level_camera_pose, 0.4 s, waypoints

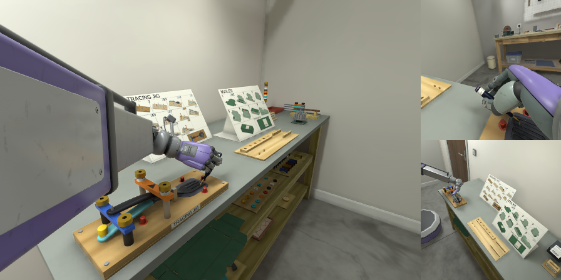R 12 273 595, 48 65 59, 84 -14 -53, 11, tips 16 32 122, 23 60 122, 6 57 123, -8 28 64, -17 31 56. Base. Camera 358, 0 32 95, 100 1 0
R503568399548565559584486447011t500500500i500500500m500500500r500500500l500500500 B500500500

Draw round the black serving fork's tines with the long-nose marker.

R505568401550562561583486446000t500515495i500497500m499487493r500500499l501500501
